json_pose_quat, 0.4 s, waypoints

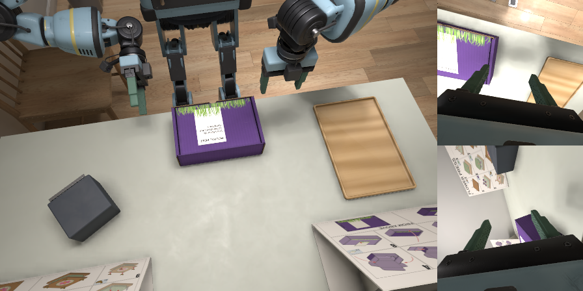R 362 -202 118, 95 0 -31, -31 1 -95, 80. L 398 169 171, 0 -1 -100, 0 100 -1, 80. Base. Camera 820 -48 784, -42 5 -91, 16 99 -2
{"right": {"position": [0.362, -0.202, 0.118], "rotation": [0.417, -0.568, 0.575, -0.415], "gripper": 0.080}, "left": {"position": [0.398, 0.169, 0.171], "rotation": [0.002, -0.001, -1.000, 0.006], "gripper": 0.080}, "base": [0.000, 0.000, 0.000]}

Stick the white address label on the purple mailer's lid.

{"done": true}
